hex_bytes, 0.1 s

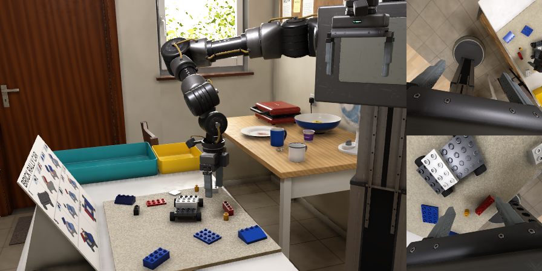R 20 467 1134, 0 100 0, 38 0 93, 80. L 347 95 905, 0 100 0, -82 0 57, 110. Base. Camera 560, -1 25 97, 100 3 0

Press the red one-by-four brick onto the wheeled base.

7838298657FC7FF628451800800800800800800000800800800
